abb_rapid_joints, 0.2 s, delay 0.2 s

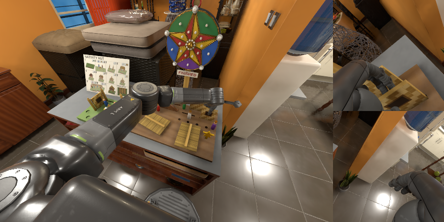R joints 7 117 24 108 -76 77 -143, 383 -398 461, 0 0 -100, 98 -17 0, 96, tips 15 -12 123, 21 106 124, 4 106 125, -13 107 122, -28 104 102. L joints 82 1 -96 61 48 -63 71, 612 -63 103, 3 0 -100, -100 4 -3, 26, tips 15 -26 124, 24 -67 125, 6 -67 125, -10 -40 66, -22 -39 60. Torso joints 337. Base. Head 20 46. Camera 74 24 609, 64 24 -73, 34 -94 -1
T_ROB_R: MoveAbsJ [7.0,117.4,23.7,107.7,-75.6,77.2,-143.1], vmax, fine, tool0;
T_ROB_R: g_MoveTo 96.0;
T_ROB_R: Set_thumb [14.9,-12.0,123.1];
T_ROB_R: Set_index [21.1,105.6,124.2];
T_ROB_R: Set_middle [3.9,106.3,125.3];
T_ROB_R: Set_ring [-12.5,106.7,121.6];
T_ROB_R: Set_little [-28.2,104.4,102.2];
T_ROB_L: MoveAbsJ [82.1,1.0,-95.8,61.1,48.1,-63.3,70.9], vmax, fine, tool0;
T_ROB_L: g_MoveTo 25.9;
T_ROB_L: Set_thumb [14.6,-26.1,124.0];
T_ROB_L: Set_index [23.8,-66.9,125.2];
T_ROB_L: Set_middle [6.5,-67.2,125.0];
T_ROB_L: Set_ring [-10.0,-40.0,66.0];
T_ROB_L: Set_little [-21.6,-38.6,59.9];
Set_torso [337.1];
Set_base [0.0,0.0,0.0];
Set_head [20.0,46.1];

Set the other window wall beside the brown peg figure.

T_ROB_L: g_MoveTo 17.2;
T_ROB_L: Set_thumb [14.6,-30.2,123.9];
T_ROB_L: Set_index [23.8,-61.9,125.2];
T_ROB_L: Set_middle [6.5,-63.2,124.9];
T_ROB_L: Set_ring [-10.1,-39.9,66.0];
T_ROB_L: Set_little [-21.1,-39.1,59.5];
Set_head [19.9,46.0];
